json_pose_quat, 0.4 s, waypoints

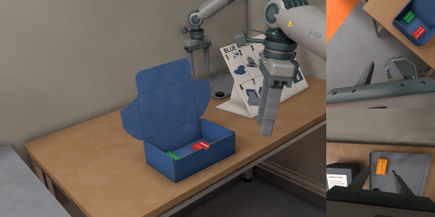R 543 -638 868, 0 0 -100, -81 -59 0, 78. L 395 288 1014, 17 0 -98, 0 -100 0, 50. Base. Camera 532 1077 1402, 11 -92 -38, -99 -8 -10
{"right": {"position": [0.543, -0.638, 0.868], "rotation": [0.001, -0.891, 0.454, 0.003], "gripper": 0.078}, "left": {"position": [0.395, 0.288, 1.014], "rotation": [0.002, -0.996, 0.000, -0.087], "gripper": 0.050}, "base": [0.000, 0.000, 0.000]}

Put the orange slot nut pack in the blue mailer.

{"right": {"position": [0.540, -0.639, 0.799], "rotation": [0.000, -0.891, 0.454, 0.001], "gripper": 0.065}, "left": {"position": [0.396, 0.288, 1.014]}, "base": [0.000, 0.000, 0.001]}
